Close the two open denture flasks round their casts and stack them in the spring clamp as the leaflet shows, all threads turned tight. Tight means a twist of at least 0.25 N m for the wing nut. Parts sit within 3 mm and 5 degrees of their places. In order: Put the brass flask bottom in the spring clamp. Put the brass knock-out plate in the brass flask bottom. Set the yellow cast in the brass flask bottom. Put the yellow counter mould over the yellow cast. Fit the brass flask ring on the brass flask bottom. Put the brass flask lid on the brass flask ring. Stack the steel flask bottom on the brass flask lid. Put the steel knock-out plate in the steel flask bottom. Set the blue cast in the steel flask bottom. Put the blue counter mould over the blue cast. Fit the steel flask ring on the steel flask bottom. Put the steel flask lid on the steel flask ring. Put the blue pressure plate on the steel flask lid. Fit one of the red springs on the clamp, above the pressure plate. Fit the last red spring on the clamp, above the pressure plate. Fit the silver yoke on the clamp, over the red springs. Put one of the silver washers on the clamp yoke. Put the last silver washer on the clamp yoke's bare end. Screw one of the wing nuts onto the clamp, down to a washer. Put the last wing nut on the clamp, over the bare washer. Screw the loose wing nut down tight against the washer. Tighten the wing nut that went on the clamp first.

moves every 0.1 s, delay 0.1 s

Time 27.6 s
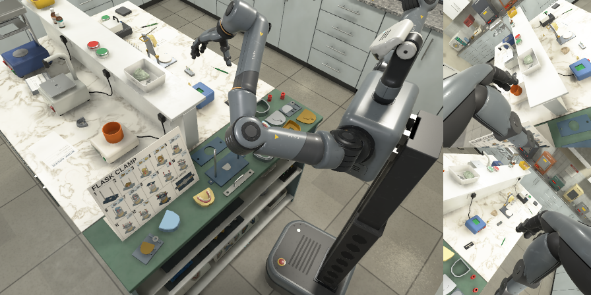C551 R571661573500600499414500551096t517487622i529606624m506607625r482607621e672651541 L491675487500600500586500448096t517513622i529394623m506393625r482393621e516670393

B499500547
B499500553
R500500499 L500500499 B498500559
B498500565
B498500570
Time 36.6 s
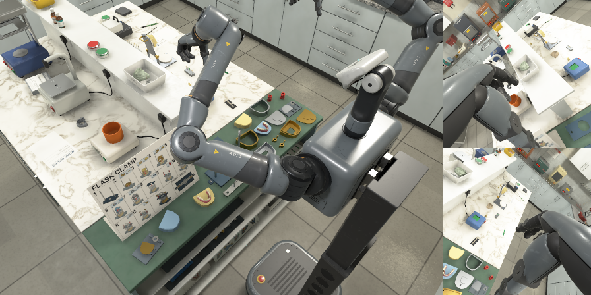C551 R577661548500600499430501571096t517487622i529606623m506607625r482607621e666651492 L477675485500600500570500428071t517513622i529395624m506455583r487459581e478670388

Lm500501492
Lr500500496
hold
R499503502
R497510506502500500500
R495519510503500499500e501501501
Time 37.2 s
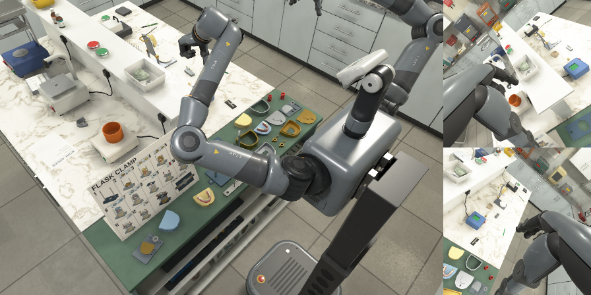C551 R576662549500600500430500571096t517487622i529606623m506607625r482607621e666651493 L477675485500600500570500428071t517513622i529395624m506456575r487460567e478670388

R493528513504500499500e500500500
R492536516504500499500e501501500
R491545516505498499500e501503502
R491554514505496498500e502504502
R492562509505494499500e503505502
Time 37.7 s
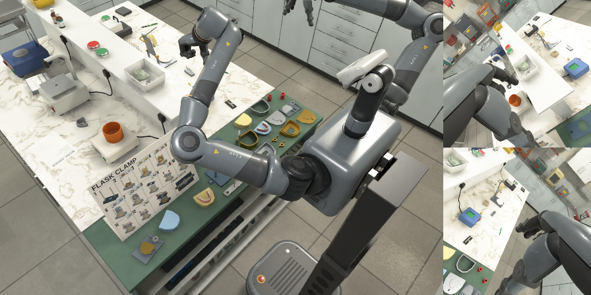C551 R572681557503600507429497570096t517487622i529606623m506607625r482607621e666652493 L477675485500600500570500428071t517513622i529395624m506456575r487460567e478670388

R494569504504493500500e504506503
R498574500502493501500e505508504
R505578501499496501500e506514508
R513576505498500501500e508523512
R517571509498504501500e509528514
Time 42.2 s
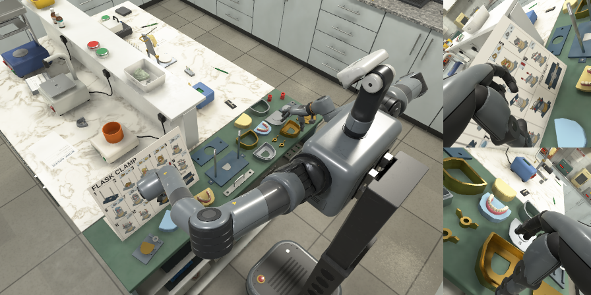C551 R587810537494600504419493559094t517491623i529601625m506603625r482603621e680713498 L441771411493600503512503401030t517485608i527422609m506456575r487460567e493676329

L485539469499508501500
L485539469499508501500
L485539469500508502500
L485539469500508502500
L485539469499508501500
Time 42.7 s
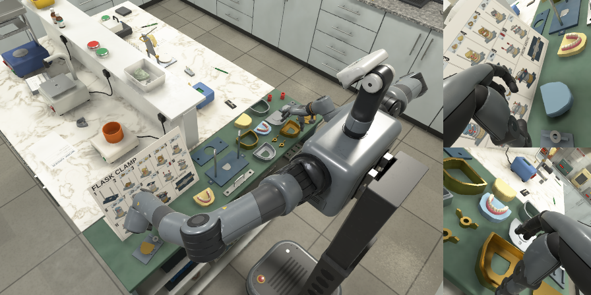C551 R587810537494600504419493559094t517491623i529601625m506603625r482603621e680713498 L432792395492600504497504400030t517485608i527422609m506456575r487460567e488690332

L485538471499508501500
L486536472500508501500e499543505
L489529477500506501500e502537504
L493522481499504501500
L496510491
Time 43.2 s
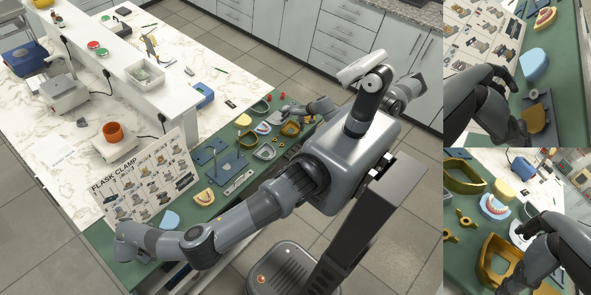C551 R587810537494600504419493559094t517491623i529601625m506603625r482603621e679713498 L425811381491599505484504401030t517485608i527422609m506456575r487460567e487709335

L499503497
hold
hold
R500508497500499500500
R500516494
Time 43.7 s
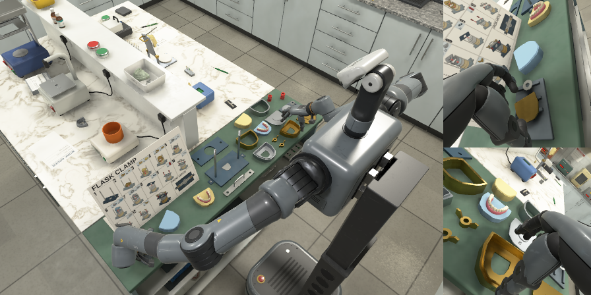C551 R587811537494600504419493559094t517491623i529601625m506603625r482603621e679715498 L425812379490599505483503401030t517485608i527422609m506456575r487460567e487709335

R500519495
R500518499
R500511500
hold
R500500500
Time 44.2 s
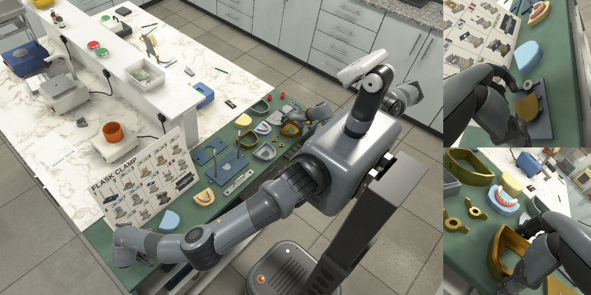C551 R587819536494600504419493558094t517491623i529601625m506603625r482603621e679721496 L425812379490599504483503401030t517485608i527422609m506456575r487460567e487709335

Rt500505501i500499500m500498500r500497500
Rt500508501i499493500m500492500r501492500 L500500500
Ri499491500m500489500r501489500
Ri500504499m500495500r500495500
Rt499500500i501505499m500501500r500501500
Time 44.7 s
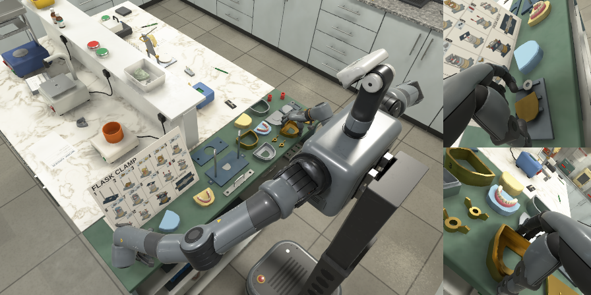C551 R586819536494600504419493558084t517496623i528596625m506595625r483595621e679721496 L425812379490599504483503401030t517485608i527422609m506456575r487460567e487709335

Rt500511502i500498501m500499500r500499500
Rt500520502i499488502m500495500r500497500
Rt501528501i499484502m500492500
R499500501i499488501m500492500r500495501
hold
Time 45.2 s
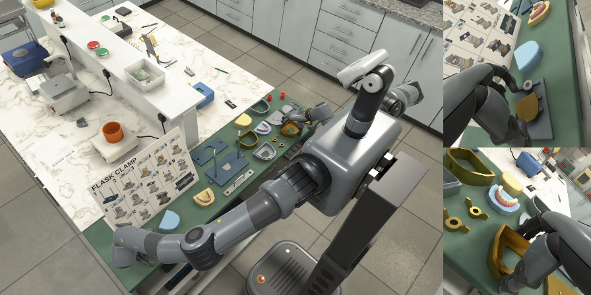C551 R587819536494600503419493558081t517498624i528595626m506595625r483596621e679721496 L425812379490599505483503401030t517485608i527422609m506456575r487460567e487709335

hold
hold
R498486499r500496500
R495473496
R484472484
R474479468500501500500e496498505
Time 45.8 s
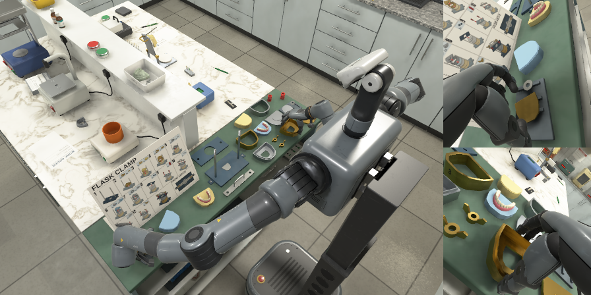C551 R585812535494600504419493558080t517499624i528595626m506595625r483596621e679716498 L425812380490599504483503401030t517485608i527422609m506456575r487460567e487709335

R467484460e492510504
R464487459500502500500e490519502
R464489458e486526500
R465489458500501501500e483529498
R465489459500501501500e479532497
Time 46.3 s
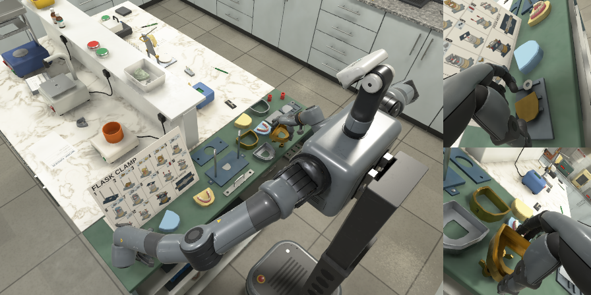C551 R567805514494600504421493561080t516499624i528595626m506595625r483596621e673727498 L425812379490599504483503401030t517485608i527422609m506456575r487460567e487709335

R465489459500502500500e475535496
R465489458e471536494
R464488458500501501500e467535492
R464489459500502501500e463534490
R465489459e459532488
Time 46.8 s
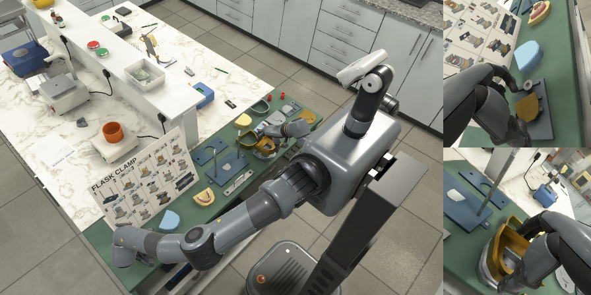C551 R548800492494600504423492563080t516499624i528595626m506595625r483596621e656746494 L425813379490599504483503401030t517485608i527422609m506456575r487460567e487709335

R465489458499501500500e457529486
R464489459499501500500e454526484
R462491461500502500500e451522482
R460495465500503500500e450517481
R457504479e453511485
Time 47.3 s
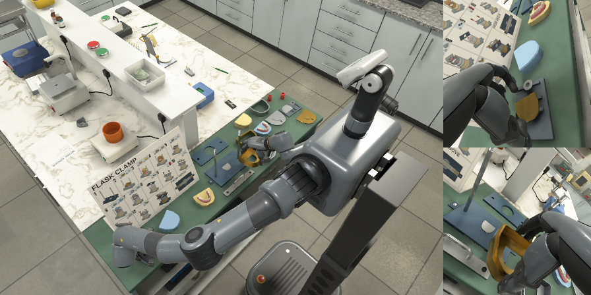C551 R528796470494600504425493566080t517499624i528595626m506595625r483596621e631759485 L425812379490599504483503401030t517485608i527422609m506456575r487460567e487709335

R456515496500502501500e458505490
R461523514e468499497
R468525524500501501500e476496501
R477522525e483496502
R484516518499501501500e488497501
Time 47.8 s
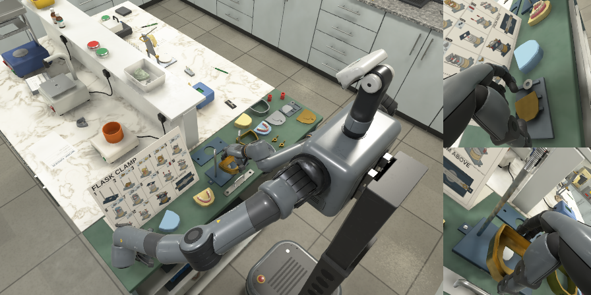C551 R507806473495600505427493568080t517499624i528595626m506595625r483596621e614760483 L424813379490599504483503401030t517485608i527422609m506456575r487460567e487709335

R492507510e493498501
hold
hold
hold
hold
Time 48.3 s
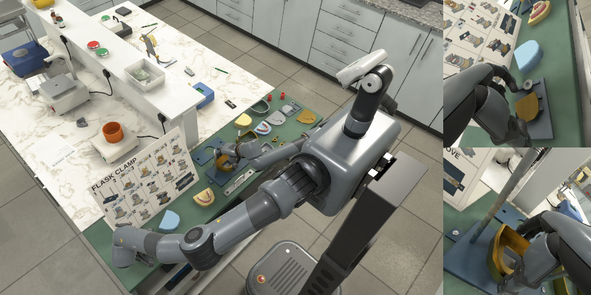C551 R504810476494600504427493568080t517499624i528595626m506595625r483596621e613759483 L425813379490599504483503401030t517485608i527422609m506456575r487460567e487709335

hold
hold
R501498500501500500500
hold
hold
hold
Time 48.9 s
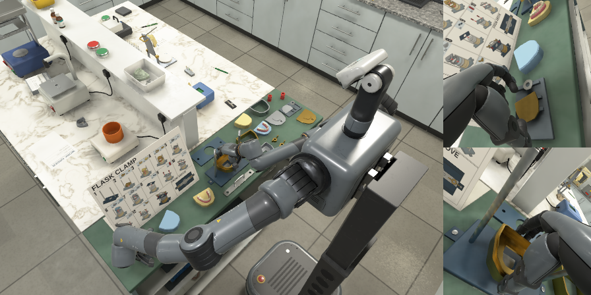C551 R504810476494600505427493568080t517499624i528595626m506595625r483596621e613759483 L425813379490599504483503401030t517485608i527422609m506456575r487460567e487709335

R500499500
R500501499
R500503498501500499500
R501504498
R501503499
R501503499
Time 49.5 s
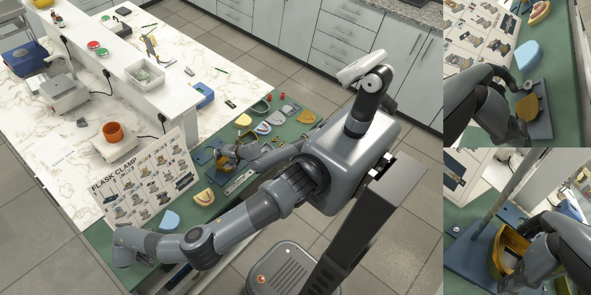C551 R504812476495600505427493568080t517499624i528595626m506595625r483596621e612759482 L425813379490599504483503401030t517485608i527422609m506456575r487460567e487709335

R500503499
R500503500
R501503500
R501502499
hold
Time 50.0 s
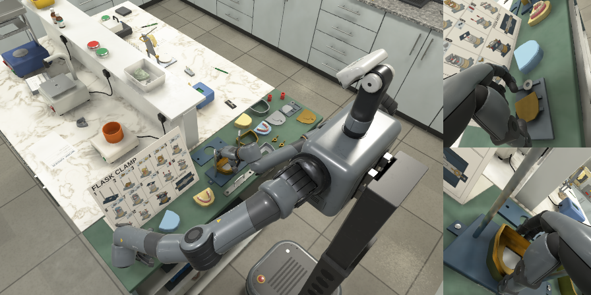C551 R504815476495600505427493568080t517499624i528595626m506595625r483596621e612760482 L425813379490599504483503401030t517485608i527422609m506456575r487460567e487709335

hold
hold
R500501500t501519501i500492501m500494500 L502508501502499499500
R500502500t500506501i500497501m500498500r500499500 L504515502503499498500e503519503
Rt500499500i500501500m500501500r500501500 L504515501503499499500
Rt500499500i500501500m500501500r500502500 L501511500
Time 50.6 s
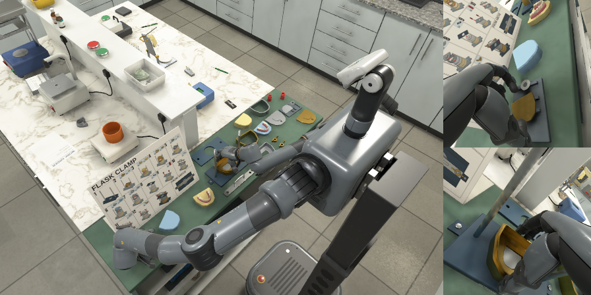C551 R504815476495600505427493568082t516498624i528596626m506596625r483596621e612760481 L426817380492599507484506401030t517485608i527422609m506456575r487460567e488715336

Rt500499500i500502500m500502500r500502500 L499508500501500500500
R501500500t500499500m500503500r500503500 L499507501t500497499i500503500
R501491500t500498500i500502500m500503500 L500504501t500495499i500505500
R501481501 Lt500495500
R500478500m500503500r500503500 Lt500498500i500500501
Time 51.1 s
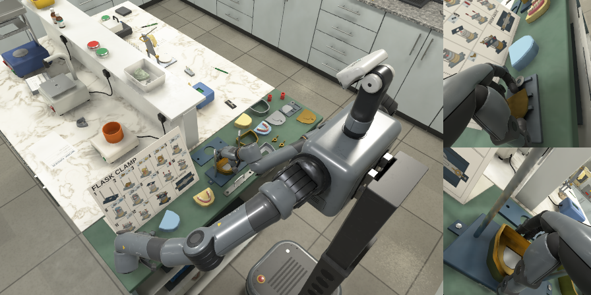C551 R504812476495600505427493568089t516494624i528600625m506599625r483599621e612760482 L426820380492599509484507401026t517483607i527425609m506456575r487460567e488718338

R500481500t501499500e498496506 Lt500497500i500503499m500500499r500500499
R500488500t501498500i500501500e498497505 Lt501494499i500507498m500500497r500500497
Lt501491498i499510496
R500500500500500499500 Li499508497m500500497r500500497
R500500500i500501500 Lt501493498i500507498m500500497r500500497
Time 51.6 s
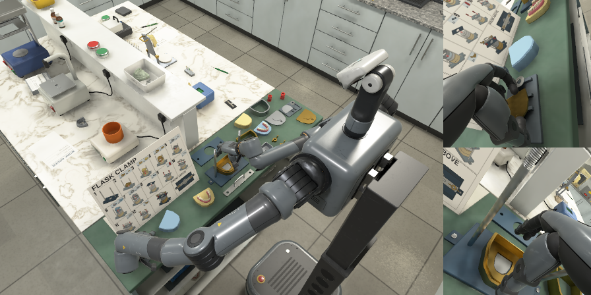C551 R504806476495600505427493568093t517492623i528601625m506602625r482602621e612759483 L426820380492599509484507401023t517481607i526426609m506456572r487460564e488718338

Lt501497499i500504499m500500497r500500497
Lt501497500m500500497
R500498500t500504500i500499500m500498500r500497500 L500500500r500499499
R500486500t500506500i500496500m500495500r500495500 L500494500
R500471500r500495500 L502487501
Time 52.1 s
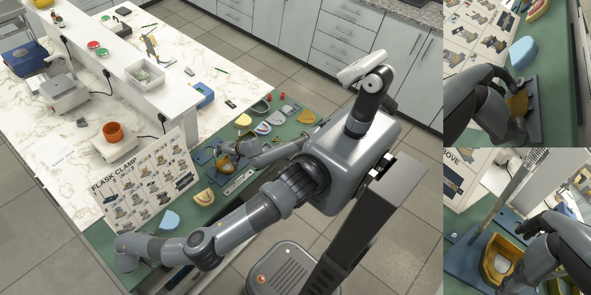C551 R504805476496600506427493568090t517494624i528600625m506601625r483601621e612759484 L426820380492599509484507401023t517481607i526426609m506456568r487459561e488717337

R503457502i500497500m500496500r500496500 L508480506
R507451506499500499500t500502500i500501500m500499500 L517476513t501495499i500504499m500500501r500500501e506475481
R520459515t500507501i500497500m500498500 L529477522
R533473526499500499500t500499500i500498500m500499500e528495518 L539483529t500494499i499506499m500500499r500500499
R541490533499500499500t500498500e541495518 L544486532
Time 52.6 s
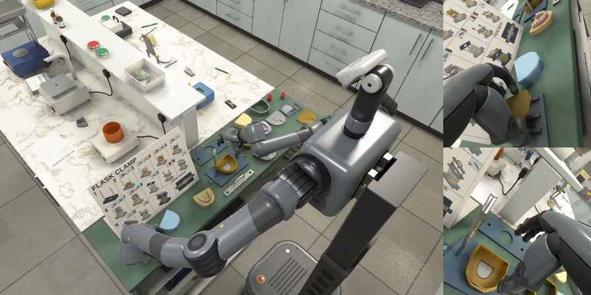C551 R510784480496600505427494568078t517501624i528596625m506596625r483596621e617756489 L435810387492599508485507401023t517481608i526427609m506456569r487459562e491704329

R543501535499500499500e547494514 L544486533
R543506535499500499500e549491511 L543486533
R542507535499500499500 L542487532500500499500
R542507534499500499500 L541487531
R541507533 L540488530
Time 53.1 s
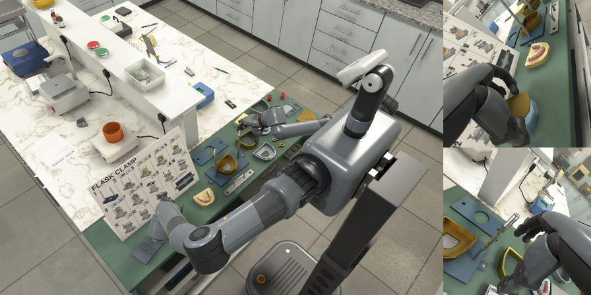C551 R532785499498600502427497568081t517498624i528595625m506596625r483596621e644751495 L458802404492599508485507401023t517481608i526427610m506456567r487459560e491691328

R533506526500500499500 L533490524
R524505519500500499500 L524492518
R519503515e520487503 L518495515
R517503514 L517495514t501493498i499507497m500500499r500499499
R519503516499500499500 L522494517
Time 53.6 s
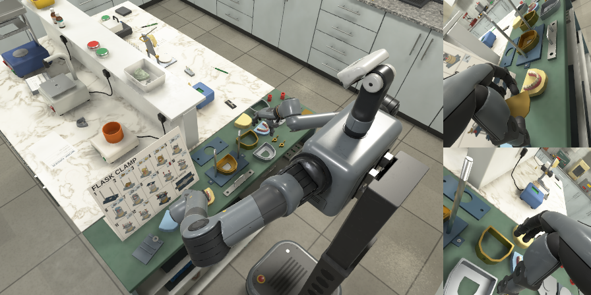C551 R548788511499600501427498568081t517498624i528595625m506596625r483596621e658744496 L472798415492599508485506401023t517481608i526427610m506456567r487459560e490688329

R524504519 L528494520500500499500
R528504522 L530494522500499500500
R527505522 L531494527500497500500
R524504519 L535495532500494499500
R517503514 L537496536500492499500t501495499i499505498
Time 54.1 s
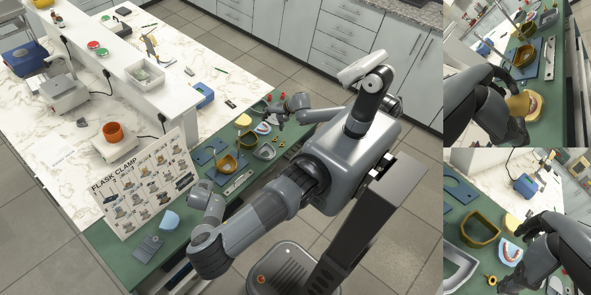C551 R561790522499600500427499568081t517498624i528595625m506596625r483596621e670735495 L488795427493600507488506401023t517480608i526427610m506456566r487458559e494704324

L537497537500491500500t502496499m500500501r500501501
L537499539501490500500e521570513
L537501539500489499500t501496499m500500502r500501502e524570523
L533503539500487498500e524563531
L525506539500485498500
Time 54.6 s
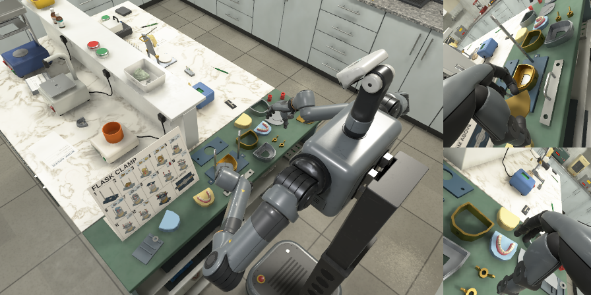C551 R563791524499600500427499568081t517498624i528595625m506596625r483596621e672734494 L507795447494600505507505400023t518481608i526427609m506456568r487459561e505739334

L516508535501484498500
L508509528501483498500
L501511523501482498500
L496512521502481498500
L492513520502481498500
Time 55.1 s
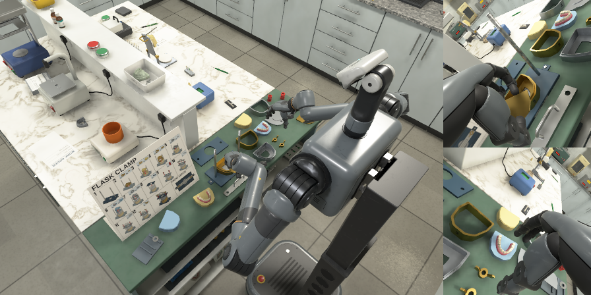C551 R564791524499600500427499568081t517498624i528595625m506596625r483596621e672734495 L513800463497600504539505408023t517481608i526427609m506456568r487459561e518758350

L489514520502482498500
L488515519501482498500
L488515518501482498500
L488514517502482498500
L489513517502483499500e510506525
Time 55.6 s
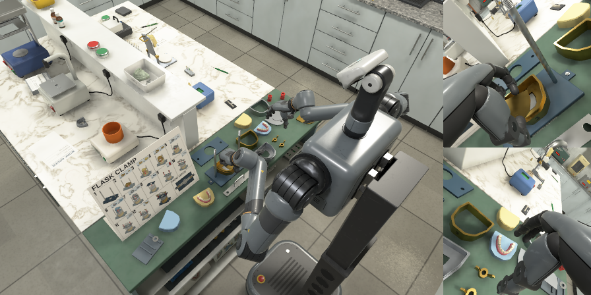C551 R563791524499600500427499568081t517498624i528595625m506596625r483596621e672734495 L507808474500600506568505427023t517481608i526427609m506456568r487459561e527765363

L491509512501487499500
L496504506
hold
hold
hold
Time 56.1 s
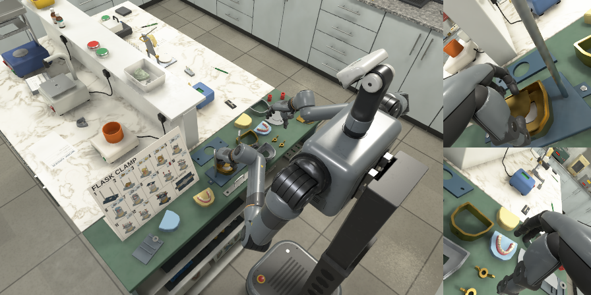C551 R564791524499600500427499568081t517498624i528595625m506596625r483596621e672734494 L504811478501600508578504437023t517481608i526427609m506456568r487459561e528766368

hold
L501502500498499500500
L501504501496498501500
L502505501495498501500
L502505500495498500500
